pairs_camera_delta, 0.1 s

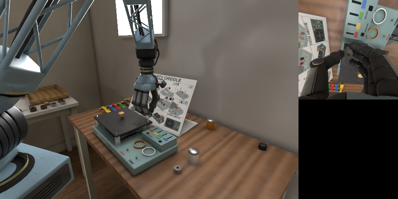R -6 51 825, 1 95 32, -69 24 -68, 23, tips 0 -24 175, 30 15 176, 0 23 178, -30 15 176. Base. Camera 484, -3 -94 -34

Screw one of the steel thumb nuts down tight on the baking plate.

position x=+0 y=+3 z=+2 rotation rx=-0.2 ry=-0.1 rz=+0.5 grip=-15 thumb thumb_x=+0 thumb_y=+5 thumb_z=-2 index index_x=+0 index_y=+1 index_z=+0 middle middle_x=+0 middle_y=-9 middle_z=-3 ring ring_x=+0 ring_y=+0 ring_z=+0 | base forward=+0 left=+0 turn_left=+0.0
